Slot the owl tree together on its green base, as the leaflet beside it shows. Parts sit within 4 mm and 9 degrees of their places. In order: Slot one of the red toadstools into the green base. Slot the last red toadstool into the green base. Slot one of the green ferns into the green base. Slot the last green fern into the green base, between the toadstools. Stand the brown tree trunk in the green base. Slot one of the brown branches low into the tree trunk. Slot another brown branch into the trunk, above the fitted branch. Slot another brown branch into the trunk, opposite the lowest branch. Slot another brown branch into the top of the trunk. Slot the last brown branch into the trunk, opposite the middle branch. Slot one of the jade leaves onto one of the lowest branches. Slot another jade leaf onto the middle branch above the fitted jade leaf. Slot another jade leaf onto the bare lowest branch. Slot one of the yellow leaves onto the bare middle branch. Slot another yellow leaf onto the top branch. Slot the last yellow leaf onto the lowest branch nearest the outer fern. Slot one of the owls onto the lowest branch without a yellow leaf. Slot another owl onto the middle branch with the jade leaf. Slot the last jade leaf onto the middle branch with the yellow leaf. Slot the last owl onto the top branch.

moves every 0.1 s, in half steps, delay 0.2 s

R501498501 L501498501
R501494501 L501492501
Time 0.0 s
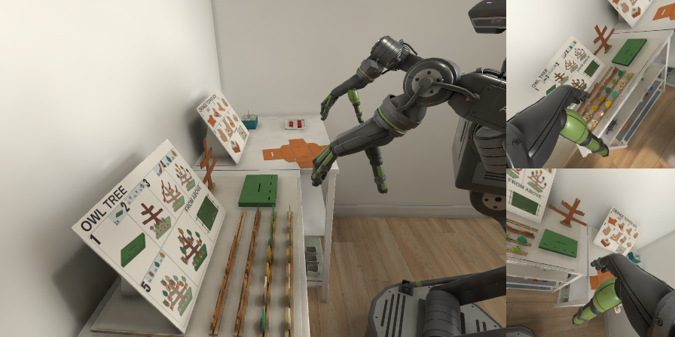C526 R567571480501600500413501549096t515488623i521606624m504606625r487607622l472604602e625532535 L543570378500600501587501451096t515512623i521394624m504394625r487393622l472396602e618543318

R501480501e499482499 L501480501e500482500
R503464503e499464499 L501464501e503464500
R503450503e500454497 L501450501e500456500
R503450503e500456497 L503448503e497460500
R503452500e499456496 L503452503e497462500
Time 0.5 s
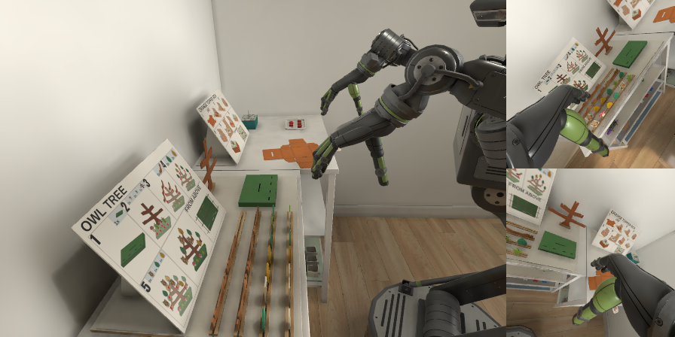C526 R567564480501600500413501549096t515488623i521606624m504606625r487607622l472604602e625525535 L543563378500600501587501451096t515512623i521394624m504394625r487393622l472396602e618537318

R503458500e497458497 L503456500e500460500
R501458501e499458499 L503456500e501458499
R501458501e499458499 L501458501e503456500
R501468501e497464500 L503468503e504460499
R504484502e497480500 L504484502e504474499
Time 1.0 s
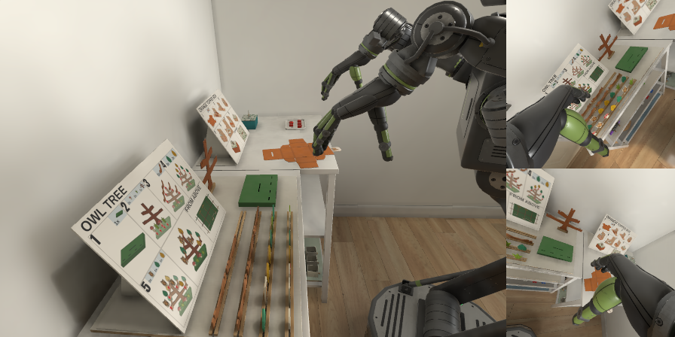C526 R566552480501600500413501549096t515488623i521606624m504606625r487607622l472604602e625514535 L543551378500600501587501451096t515512623i521394624m504394625r487393622l472396602e618526318

hold
L503498500
hold
R503496500
hold
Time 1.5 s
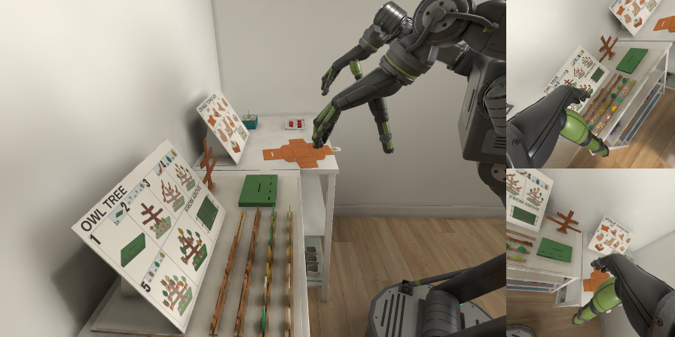C526 R566551480501600500413501549096t515488623i521606624m504606625r487607622l472604602e625511535 L543550378500600501587501451096t515512623i521394624m504394625r487393622l472396602e618523318

B506500506
B517499518
B529498532
B540498544
B548499552
B552499556
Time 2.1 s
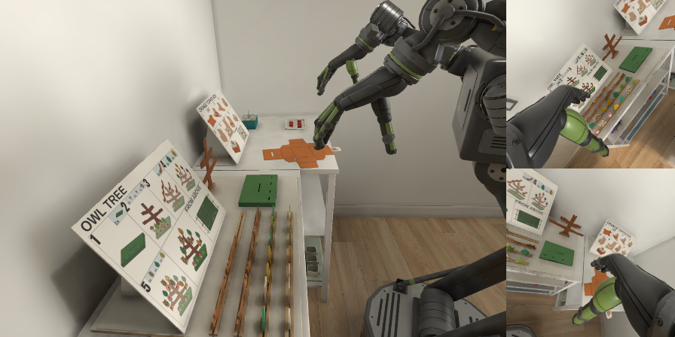C526 R558550478500600500410500543096t515488623i521606624m504606625r487607622l472604602e607512537 L542549374499600501590501457096t515512623i521394624m504394625r487393622l472396602e619523320

B552499556
B548499553
B541499546
B532499536
B521499523
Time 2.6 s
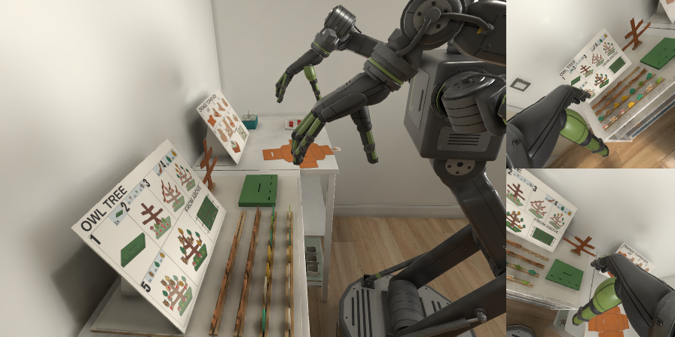C526 R526551468501600500403501524096t515488623i521606624m504606625r487607622l472604602e565511536 L531550364500600501597500476096t515512623i521394624m504394625r487393622l472396602e621523326

B509500509
hold
hold
hold
hold
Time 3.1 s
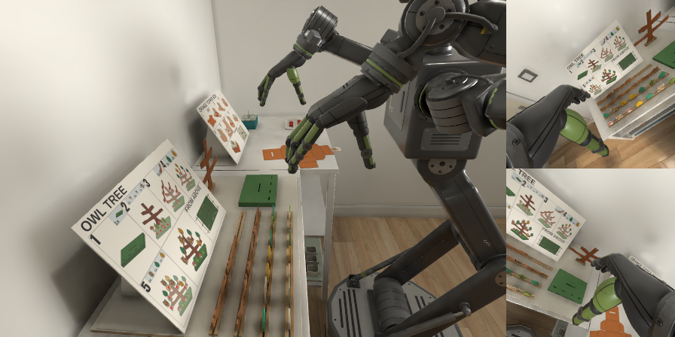C526 R519550464501600500402501519096t515488623i521606624m504606625r487607622l472604602e556511535 L530549360499600501598501482096t515512623i521394624m504394625r487393622l472396602e621523327

hold
hold
hold
hold
hold
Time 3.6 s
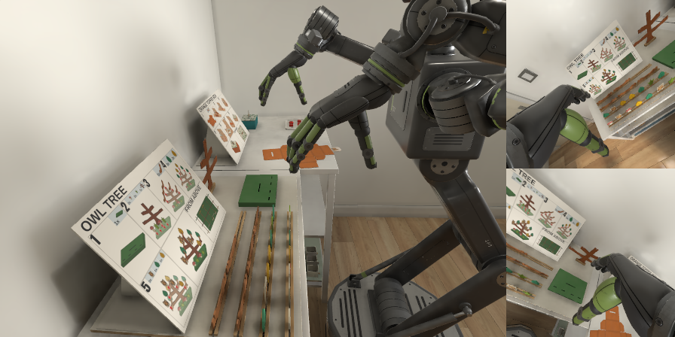C526 R518551464501600500402501519096t515488623i521606624m504606625r487607622l472604602e556511535 L529550360500600501598500482096t515512623i521394624m504394625r487393622l472396602e620523327

hold
Li501500500r500508501l500501501
Li502500500m501500500r500538496l502520507
Lm502500500r502563471l505552499
Li502500500r502555450l507563472
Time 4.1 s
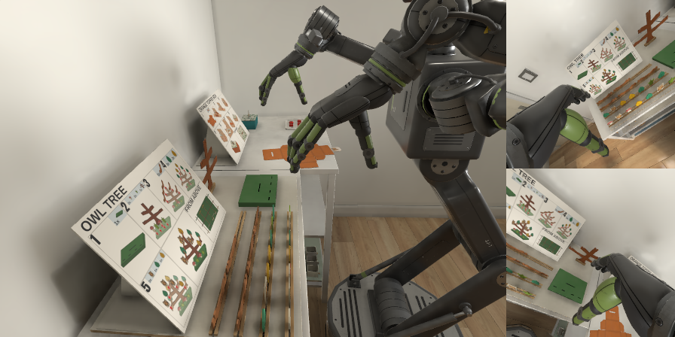C526 R519550464501600500402501519096t515488623i521606624m504606625r487607622l472604602e556511535 L529550360500600501598501482096t515512623i522395624m504394625r487398622l472397603e620523327

Lr502529450l505544452
Lr501507474
Lr501501494l500500480
Lr501500498
Lr500499496l501500498
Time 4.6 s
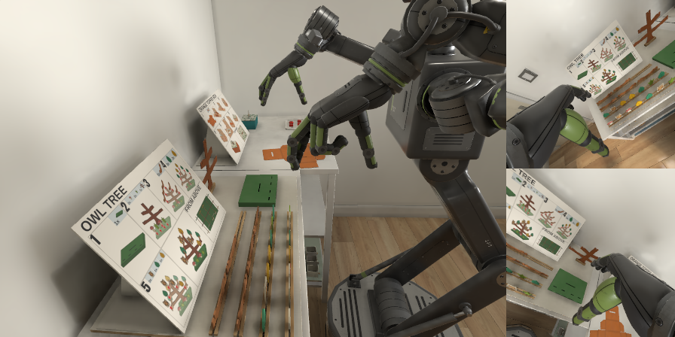C526 R519550464501600500402501519096t515488623i521606624m504606625r487607622l472604602e556511535 L529550360500600501598501482096t515512623i524395624m506394625r490460570l478462563e620523327

Ri501500500r500492501l500499501
Ri502500500m501500500r500462496l502480507
Rm502500500r502437471l505448499
Ri502500500m502500500r502445450l507437472
Rr502471450l505456452
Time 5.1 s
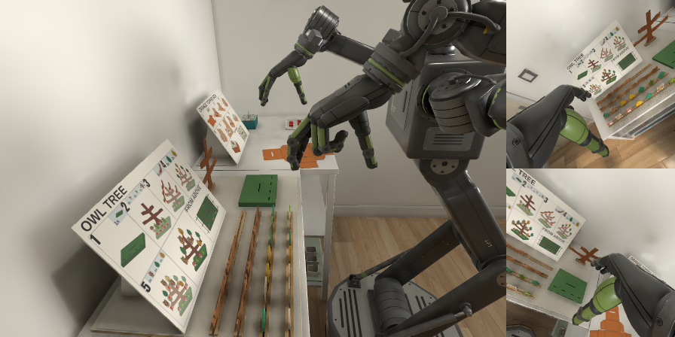C526 R519550464501600500402501519096t515488623i522605624m504606625r487583622l473594607e556511535 L529550360500600501598501482096t515512623i524395624m506394625r490460566l479461560e620523327

Rr501494474
Rl500500480
Rr501500498
R504502516l501500498 L500508506t500489501i500515501m500512500
R503508538 L494528511
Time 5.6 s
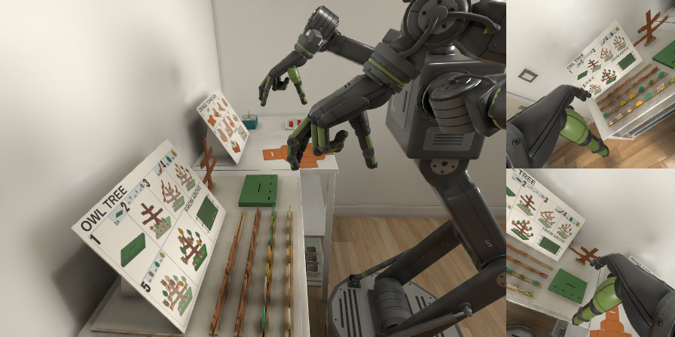C526 R519550464501600500402501519096t515488623i524605624m506606625r490540570l478539561e556511535 L529550360500600501598501482096t515512623i524395624m506394625r490460566l479461560e620523327

R504514567500498500500r500500498 L486552521500498503500t500487501i500513500m500512500
R503518589 L482572528t500488500i500510500m500512500
R504520602500496500500 L479584530500498503500t500487500i500512500m500512500
R504522605r500500499 L476588530500496503500t500488500i500512500m500512500
R506522604500498500500 L478590529500496503500t500488500i500511500m500512500
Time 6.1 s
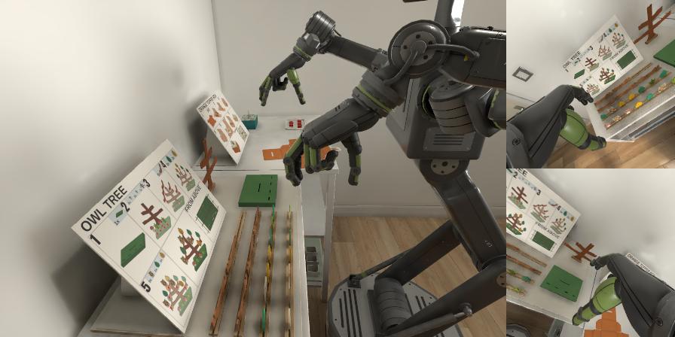C526 R519554479501600500402501518096t515488623i524605624m506606625r490540567l479539560e563517552 L526563364499600501599502483069t515496624i524413626m506411625r490460566l479461560e617523326

R507522605500498500500 L478590529501498504500t500489500i500512500m500512500
R507522605500496500500 L478590529501498504500t500490500i500512500m500512500
R505522606 L478590529498496504500t500491500i500506500m500512500
R505522606500498500500 L478588529498496504500t500490500i500505500m500505500
R505522606500498500500 L476584527t500497500m500505500
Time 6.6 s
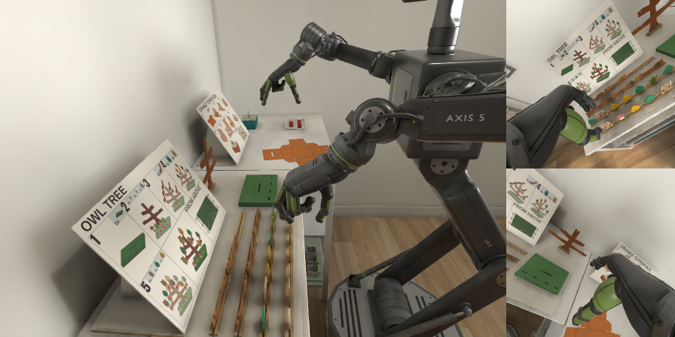C526 R520561507501600500401501514096t515488623i524605624m506606625r490540566l479539560e580527574 L519588372496600501599504486033t515479624i524432626m506429626r490460566l479461560e604528324

R506524604500496500500 L481574523500498503500t500496500
R506522604 L488564516500498503500t500497499i500503499m500504499
R506520595 L494550508500498503500t501488497i499506498m500506498r500500497l500499498
R507516581500498500500 L500536503t500499500i499500500m501500500r500500499l500499500
R504514564 L501522501i500498501
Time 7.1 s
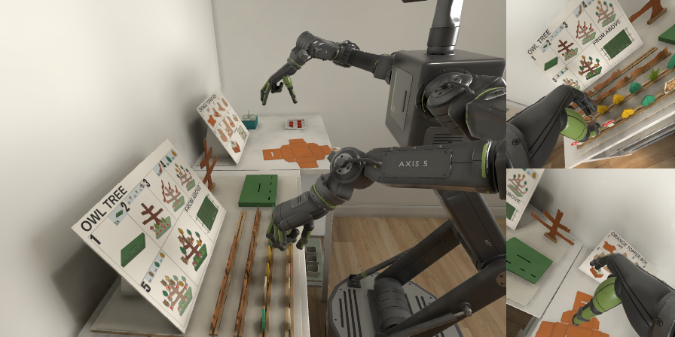C526 R521567535501600500401501512096t515488623i524605624m506606625r490540566l479539560e601535585 L513609378494600501599506488020t515471624i524436625m506437625r490460566l479461560e592538324

R504510548 Lr500500501l500500501
R503504530501500501500 Lr500500501
R502500514
hold
hold
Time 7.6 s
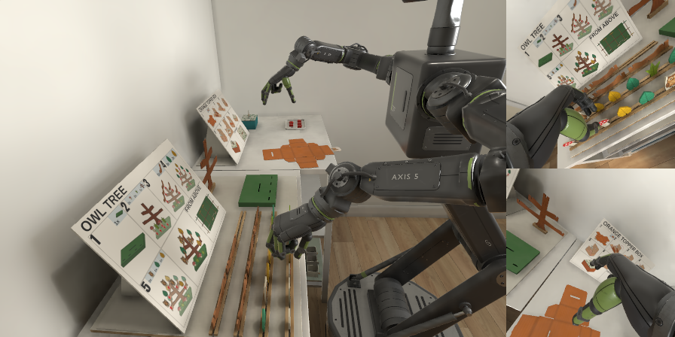C526 R522571549501600500401501511096t515488623i524605624m506606625r490540566l479539560e608538588 L513613378494600501599506488020t515471624i524436626m507436625r490460566l478461560e591539324

hold
hold
hold
R504496499 L503496500
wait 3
L501514499
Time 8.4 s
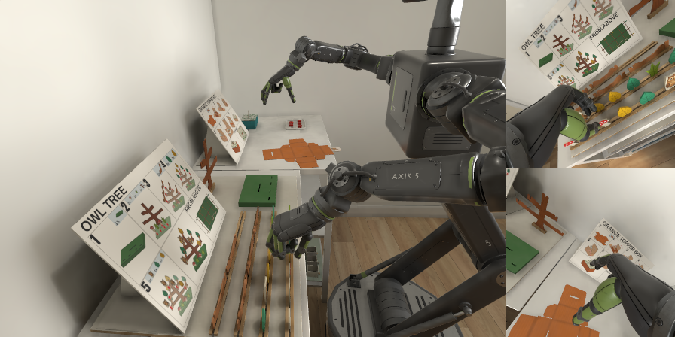C526 R522570549501600500401501511096t515488623i524605624m506606625r490540566l479539560e609538588 L513613378494600501599506488020t515471624i524436626m507436625r490460566l478461560e591539324

L500532497
L501542499
L503540500
L501532499
L503522500
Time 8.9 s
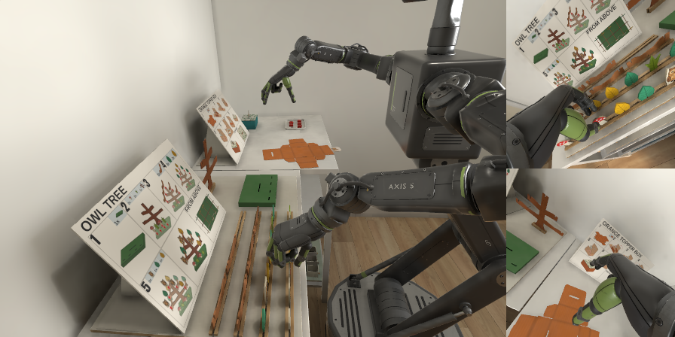C526 R522570549501600500401501511096t515488623i524605624m506606625r490540566l479539560e609538588 L513621377494600501599506488020t515471624i524436626m507436625r490460566l478461560e589542325

L501510501
hold
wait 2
Lt500495500i500506500m500505500
hold
Lt500495500i500507500m500505500
